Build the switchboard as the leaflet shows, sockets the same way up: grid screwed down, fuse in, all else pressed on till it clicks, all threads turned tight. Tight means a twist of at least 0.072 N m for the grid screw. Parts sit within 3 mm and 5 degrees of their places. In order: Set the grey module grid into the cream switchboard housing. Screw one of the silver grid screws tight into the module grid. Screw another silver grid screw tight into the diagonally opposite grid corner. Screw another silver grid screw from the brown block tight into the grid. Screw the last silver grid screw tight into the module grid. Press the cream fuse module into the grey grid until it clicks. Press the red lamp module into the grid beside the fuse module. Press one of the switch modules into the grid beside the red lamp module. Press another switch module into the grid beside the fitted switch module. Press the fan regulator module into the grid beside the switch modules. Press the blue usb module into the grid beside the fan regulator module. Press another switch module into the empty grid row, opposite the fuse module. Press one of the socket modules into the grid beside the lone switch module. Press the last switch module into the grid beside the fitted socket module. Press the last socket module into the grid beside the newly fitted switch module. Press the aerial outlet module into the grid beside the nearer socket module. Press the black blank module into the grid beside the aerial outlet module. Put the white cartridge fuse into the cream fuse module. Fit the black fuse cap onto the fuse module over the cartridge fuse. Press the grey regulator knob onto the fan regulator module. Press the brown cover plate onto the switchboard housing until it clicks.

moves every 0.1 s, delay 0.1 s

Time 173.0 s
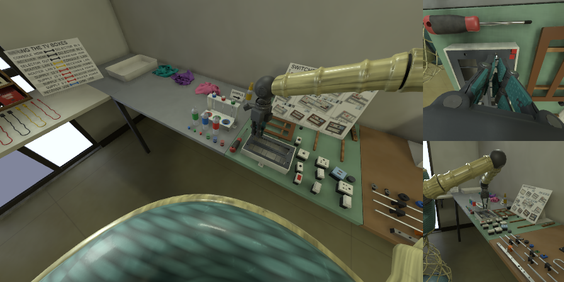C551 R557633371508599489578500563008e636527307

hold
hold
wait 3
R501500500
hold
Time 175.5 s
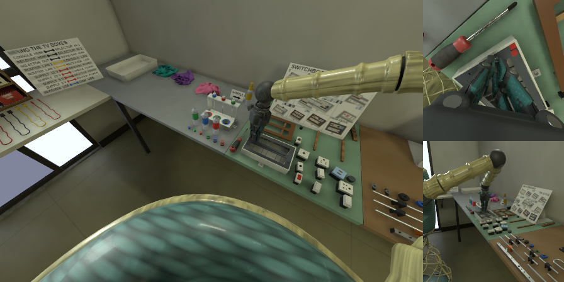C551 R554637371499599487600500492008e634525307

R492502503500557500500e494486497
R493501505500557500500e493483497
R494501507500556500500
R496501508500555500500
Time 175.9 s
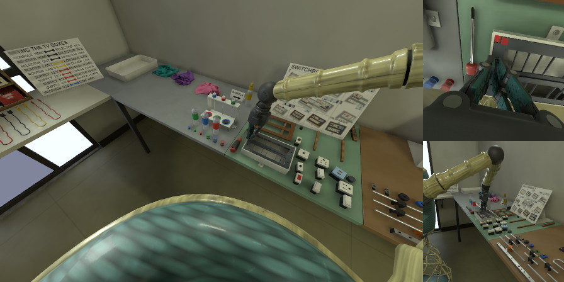C551 R551638372489599492561500421008e631518306

R497502508500554500500
R499502509500554500500e477472498
R501502509500554500500e472470499
R502502509500555500500e463465500
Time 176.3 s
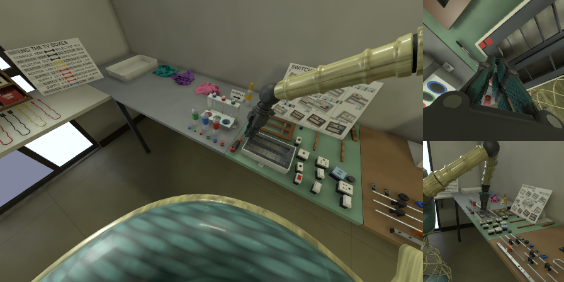C551 R550637376486599502486500401008e622506305

R504502508500556500500e453461501
R505502507500556499500e442461502
R507502506500558499500
R508502504499559499500
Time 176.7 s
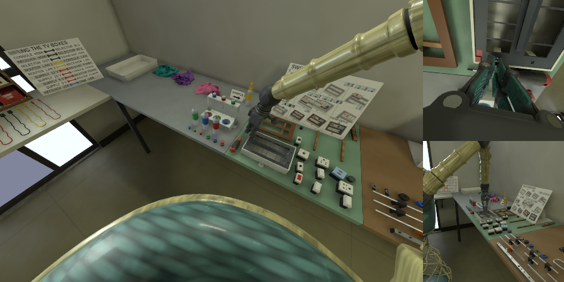C551 R552637379492599512417500444008e600490306

R509503502499560499500
R509503500499560499500
R509503498500560498500
R509503496500560498500e429491504
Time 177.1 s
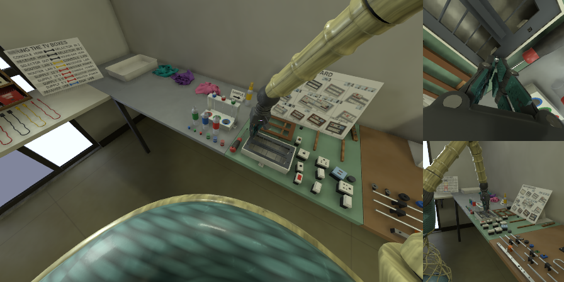C551 R556637379503599513404499529008e569480307

R508503494499560499500e437497504
R507503493499559499500e441501503
R504503492499554499500e458504503
R503502492500549499500e481504503
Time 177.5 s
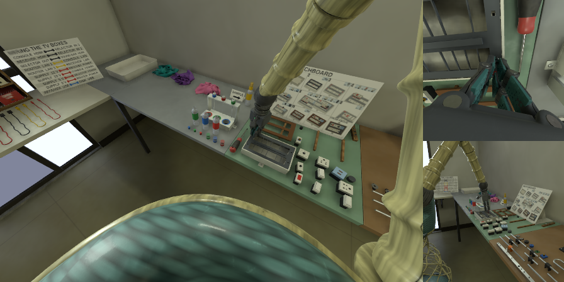C551 R559637377512599506458500591008e549480307

R501503492500547499500e494503504
R500503492499547499500e498504505
R499503492499548500500e498504505
R497503493499548500500e499504504
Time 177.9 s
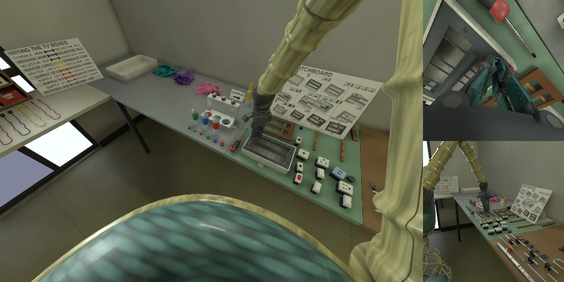C551 R559637374513599497527500596008e548480308

R496503493499548500500e499504504
R495503494499548500500e500504504
R494503495499547500500e498503503
R494502496499545500500e498503503
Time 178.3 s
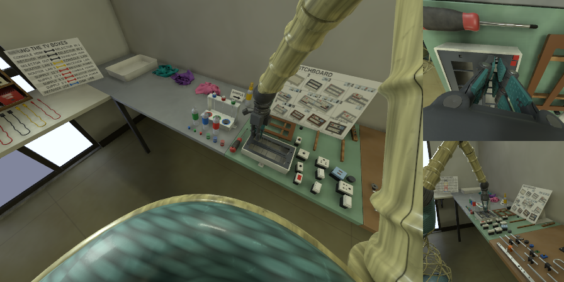C551 R557637371507599489583500556008e547481309

R495502498500530500500e500502502
R498503499500513500500
hold
hold
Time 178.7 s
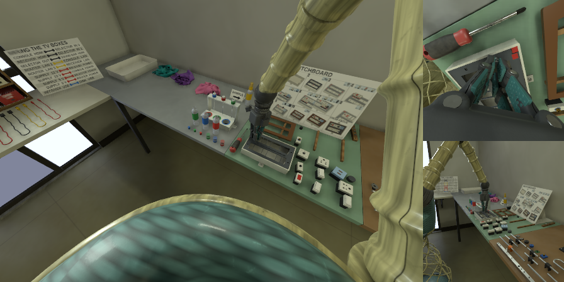C551 R556637371504599488595500532008e548481309

R499502500499500500510
R499502500499500500507
hold
R499503500500500499500
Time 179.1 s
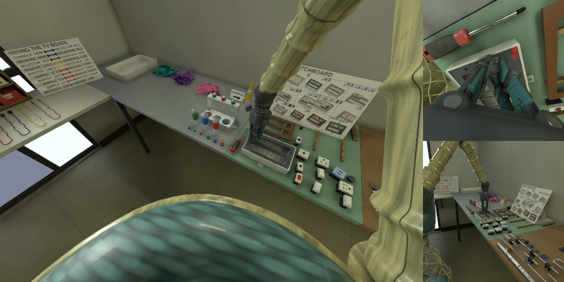C551 R556637371503599487595501532014e548482309

R502503500500490499500
R505502502500468500500
R507502503499450500500e523499500
R507502504500443500500e528500500
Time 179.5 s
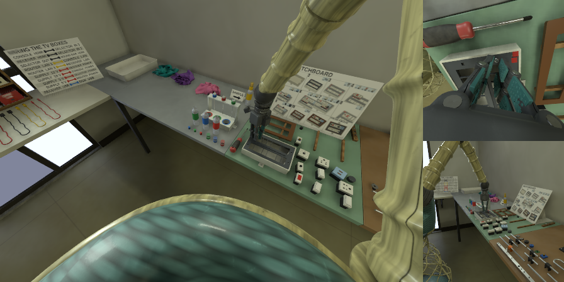C551 R557637372508599490574501567015e553481309

R506501507500443500500e529500499
R503500509500443500500e530501499
R500500510500444500500e532502498
R499500509500444500500e536504498
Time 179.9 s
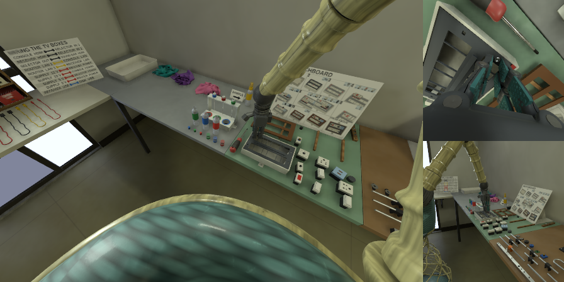C551 R560638375513599499498501600015e566481308

R494501509500444500500e540506498
R491501508500443501500e545509498
R492502507500443501500e549513498
R493502505500444501500e552517498
